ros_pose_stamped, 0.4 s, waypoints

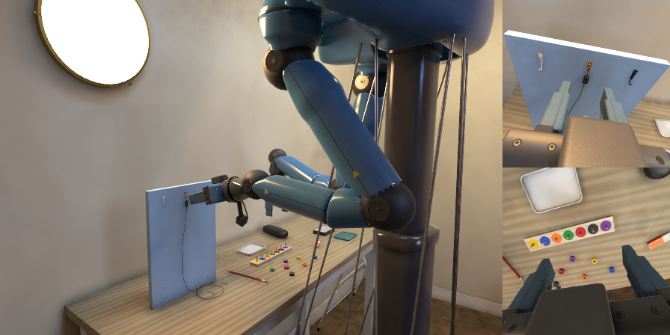R 469 -238 982, 0 0 -100, 0 -100 0, 94. L 385 230 1122, 96 5 -28, 5 -100 0, 43. Camera -380 829 1323, 68 -73 -12, -73 -68 0
right_pose: {position: {x: 0.4691, y: -0.2377, z: 0.9816}, orientation: {x: 1.000, y: 0.000, z: 0.000, w: 0.000}}
right_gripper: {position: 0.0940}
left_pose: {position: {x: 0.3854, y: 0.2299, z: 1.1216}, orientation: {x: -0.800, y: -0.022, z: -0.600, w: 0.015}}
left_gripper: {position: 0.0426}

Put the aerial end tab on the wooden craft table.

right_pose: {position: {x: 0.4694, y: -0.2378, z: 0.9814}, orientation: {x: 1.000, y: 0.000, z: 0.000, w: 0.000}}
left_pose: {position: {x: 0.4361, y: 0.2317, z: 1.0949}, orientation: {x: -0.762, y: -0.020, z: -0.648, w: 0.017}}
left_gripper: {position: 0.0246}
